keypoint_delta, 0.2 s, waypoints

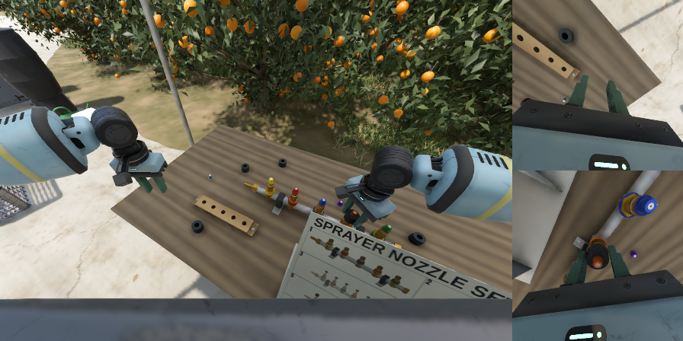R 288 466 257, 0 100 -1, -34 0 94, 39. L -300 405 317, 0 100 0, -100 0 1, 34. Base. Camera 574, 0 72 69, 100 0 0

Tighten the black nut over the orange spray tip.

R500500500504500490495500510 L500500500 B500500500
